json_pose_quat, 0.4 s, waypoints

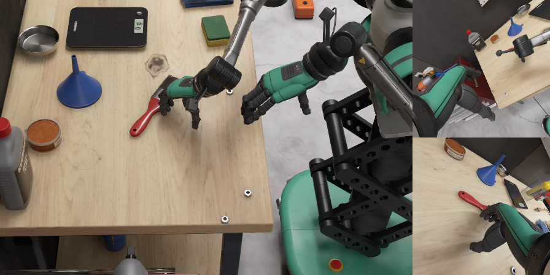R 573 99 22, 1 -1 -100, 83 -56 1, 72, tips 15 3 125, 21 90 126, 4 90 125, -12 91 122, -27 93 108. L 384 321 284, 0 0 -100, -100 0 0, 96, tips 15 12 123, 21 -106 124, 4 -106 125, -13 -107 122, -28 -104 102. Camera 582 1242 1271, -4 -65 -76, -100 4 3
{"right": {"position": [0.573, 0.099, 0.022], "rotation": [0.004, 0.882, 0.471, 0.001], "gripper": 0.072, "thumb": [0.015, 0.003, 0.125], "index": [0.021, 0.090, 0.126], "middle": [0.004, 0.090, 0.125], "ring": [-0.012, 0.091, 0.122], "little": [-0.027, 0.093, 0.108]}, "left": {"position": [0.384, 0.321, 0.284], "rotation": [0.000, 0.707, -0.707, 0.000], "gripper": 0.096, "thumb": [0.015, 0.012, 0.123], "index": [0.021, -0.106, 0.124], "middle": [0.004, -0.106, 0.125], "ring": [-0.013, -0.107, 0.122], "little": [-0.028, -0.104, 0.102]}}

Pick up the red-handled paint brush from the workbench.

{"right": {"position": [0.573, 0.098, 0.008], "index": [0.021, 0.091, 0.126]}}
